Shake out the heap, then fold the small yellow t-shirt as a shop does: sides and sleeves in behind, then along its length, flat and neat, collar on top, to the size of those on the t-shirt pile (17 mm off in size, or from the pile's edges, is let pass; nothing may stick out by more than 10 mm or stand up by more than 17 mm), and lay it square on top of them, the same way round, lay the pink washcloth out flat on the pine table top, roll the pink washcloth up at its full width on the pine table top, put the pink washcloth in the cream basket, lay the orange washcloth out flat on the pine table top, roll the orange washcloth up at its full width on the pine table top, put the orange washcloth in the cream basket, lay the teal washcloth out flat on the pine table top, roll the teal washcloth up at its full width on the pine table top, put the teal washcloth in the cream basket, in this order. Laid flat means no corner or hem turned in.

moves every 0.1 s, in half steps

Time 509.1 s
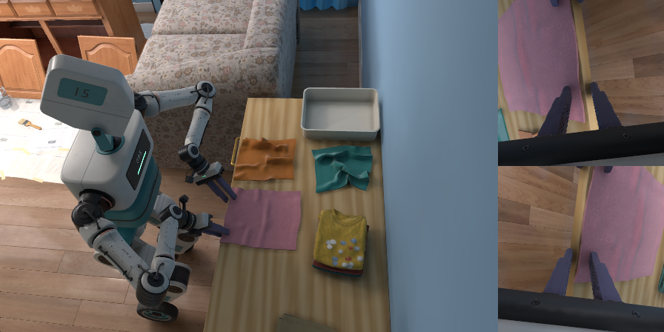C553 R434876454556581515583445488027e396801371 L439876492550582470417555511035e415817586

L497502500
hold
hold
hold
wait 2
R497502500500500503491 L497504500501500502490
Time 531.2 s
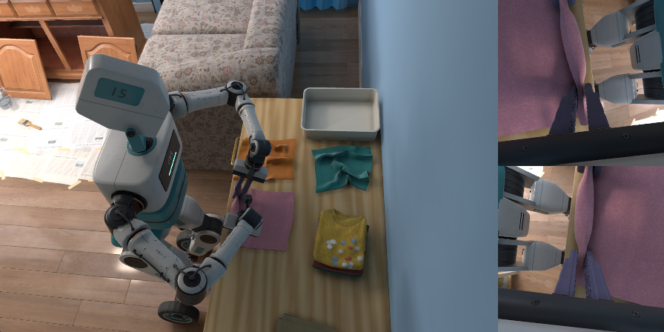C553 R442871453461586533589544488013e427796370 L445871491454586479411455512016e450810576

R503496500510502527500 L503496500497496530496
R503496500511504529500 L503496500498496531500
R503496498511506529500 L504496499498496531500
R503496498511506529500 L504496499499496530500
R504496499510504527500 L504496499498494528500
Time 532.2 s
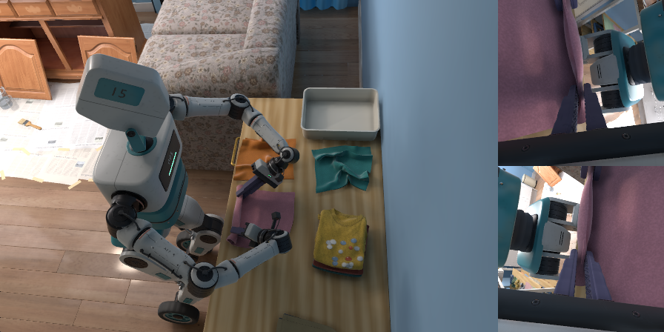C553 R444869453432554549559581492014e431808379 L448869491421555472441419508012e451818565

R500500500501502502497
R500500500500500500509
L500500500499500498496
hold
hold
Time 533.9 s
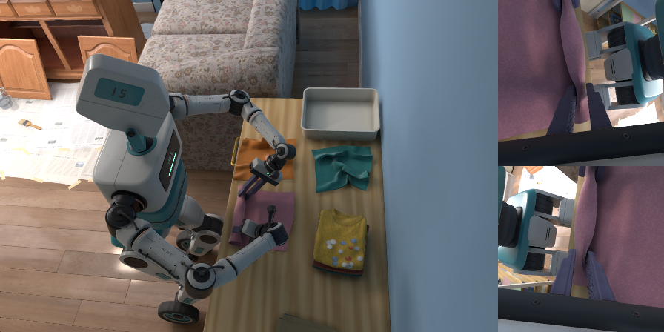C553 R447869452441567544572569490020e431804377 L451869490431567474429431510020e452815568

hold
hold
R506502498495498489510 L506500498502502489510
R512504499491496477500e500472490 L510502497503504476500
R514504500490496473500 L513504498503504470500
R516504498487496472500 L514504500503504470500
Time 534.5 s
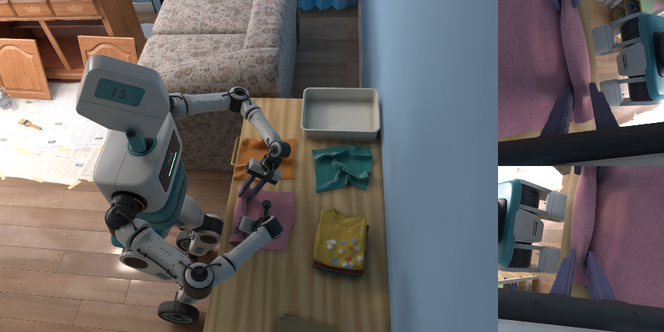C553 R449870452451579538582556488020e431799375 L453870490443579477418444510030e452813569

R516502498487494472500 L516502498503504470500e504474512
R513502498490494475500 L513502498503504473500
R509502499494498485500 L509502499502504482500
hold
L500500500500500500500
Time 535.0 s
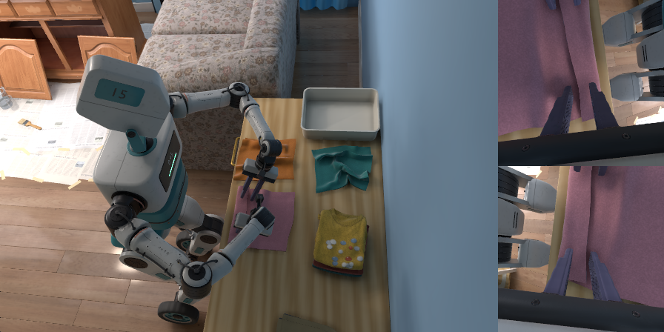C553 R452870452463588531590542487030e430795374 L455870490456588480410458512030e453808571

hold
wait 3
R503500500499498498500 L503502500502500499500
R507500500 L507502500
R510502497498500497500 L512502499502502496500
R513502498497500495500 L515502497503502493500
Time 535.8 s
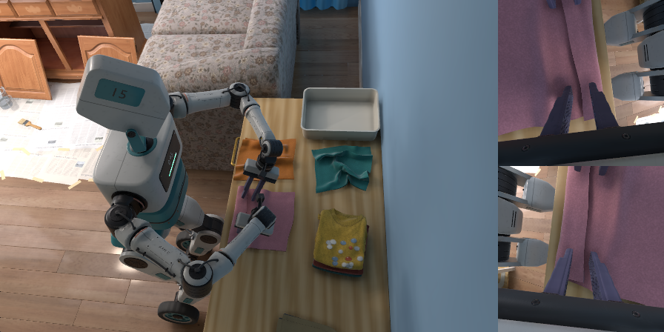C553 R453870452464588530590541487030e431795374 L457870490457588481410459512030e453808570

R516500498495498493500 L518502497503502493500
R519500499495498493500 L519502499503502493500
R516502498497498495500 L519502499503502493500
R516502498497498495500 L516502498503500493500
R513502498497498495500 L513500498501500494500
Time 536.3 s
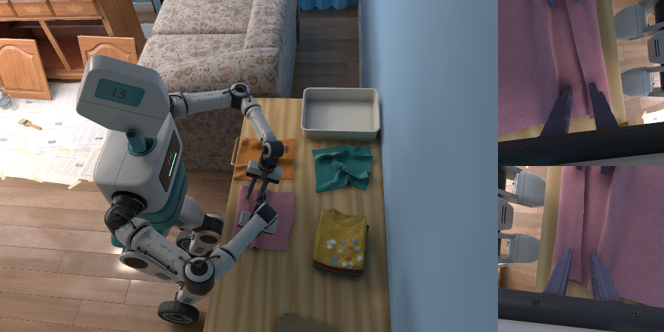C553 R457871451468591526593536488030e433793377 L461871489463591484407464512030e455807568

R507500500 L509500499
R503500500 L504500499502500499500
hold
hold
hold
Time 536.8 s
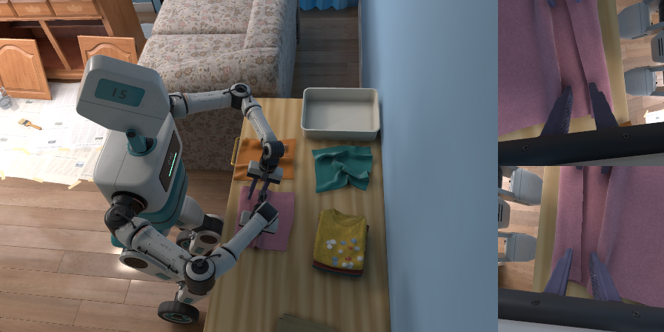C553 R459871451469592525593535488030e433793377 L463871489464592484407465512030e455806567

R497492500501500494500 L497492500499500496500
R496482501500500490500 L496482501499500491500
R496476501497500490500 L496476501497500490500
R496478501499502491500 L496478501497500492500
R497488500 L496488501498502494500
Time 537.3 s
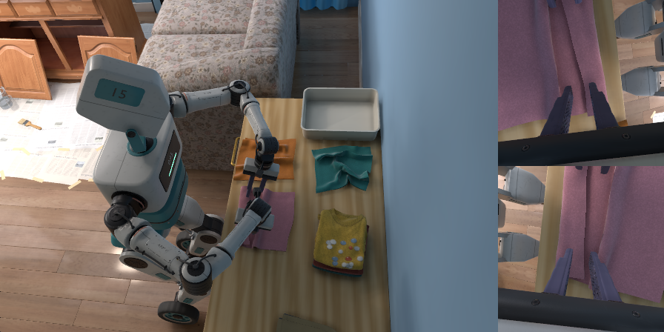C553 R457867451476594524595528487030e431790374 L462867489470594483405472513030e454804570

hold
hold
hold
R494500502499498496534 L497500500500500497512
R490498503497498492500 L493498500500500493500
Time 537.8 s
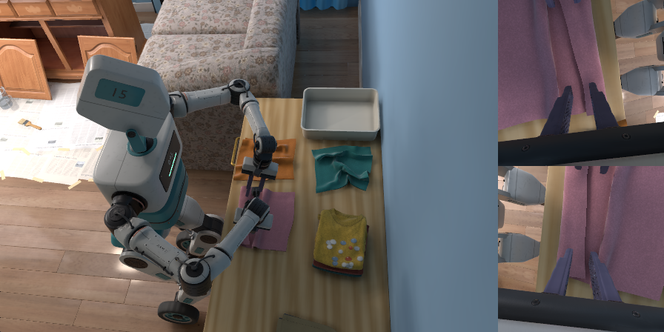C553 R457866451477594524596526488030e430789373 L461866489472594483404474513030e454804571

R486498500496500488500 L487498502500500490500
R482498503497500485500e490484485 L482498503500500486500
R480498502497500482500e489480488 L480498502499500481500
R480498502496500481500 L478498503499500481500
R480500502496500481500 L478500503499498481500
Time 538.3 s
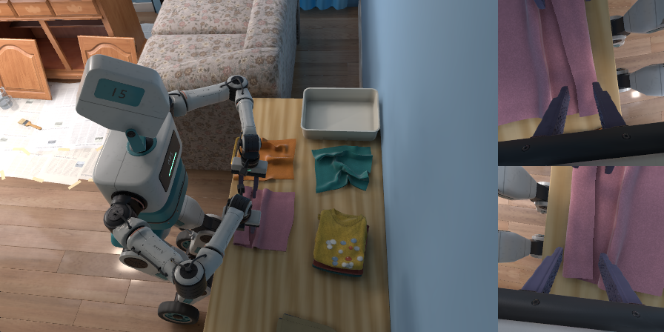C553 R452866452492597521599511487064e428785370 L456866490486597482402488513042e452802575

R481500504496500481500 L480498502499498481500
R480506502497500482500 L475504503497500482500
R480510502497500482500 L475510503498500484500
R484514502498500484500 L480516502498500484500
R488516501498498487500 L487518502500502486500
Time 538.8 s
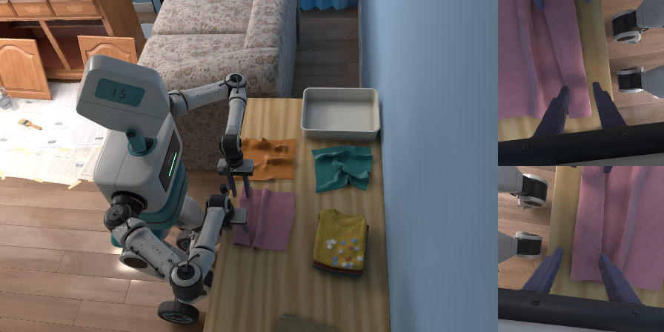C553 R447867453508598518599494487064e426784369 L451867490502598480401504512042e450803579

R493520500 L491520501500502493500
R498520501500500497500 L496520501499500498500
R500518500 L498518501
R500514500500500500500 L500514500
R500508500
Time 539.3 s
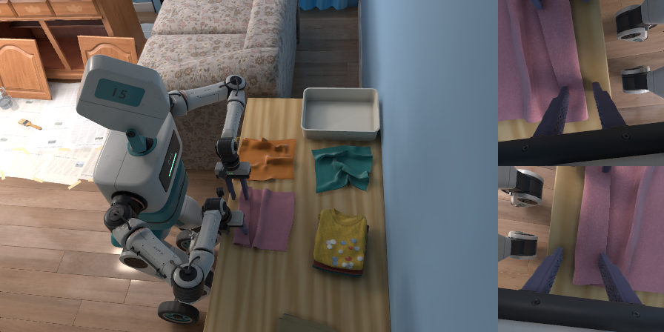C553 R446872453513598518599489487064e427787369 L449872491507598480401509513042e449806579

L500502500
hold
hold
hold
R500500500500500500497 L500500500500500500497
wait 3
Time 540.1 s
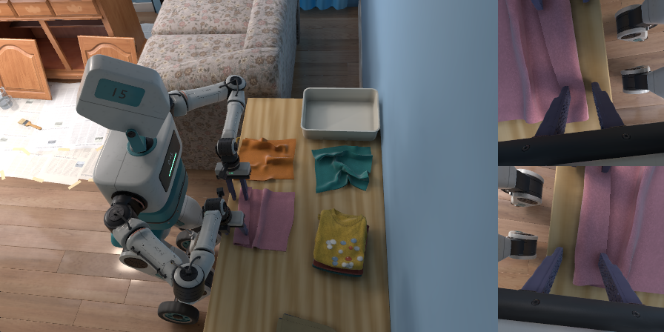C553 R446873453513598518599489487061e427787369 L449873490507598480401509513039e449806579

R500500500500500500497 L500500500500500500497
hold
R500500500500500500497 L500500500500500500497
hold
R500500500500500500497 L500500500500500500497
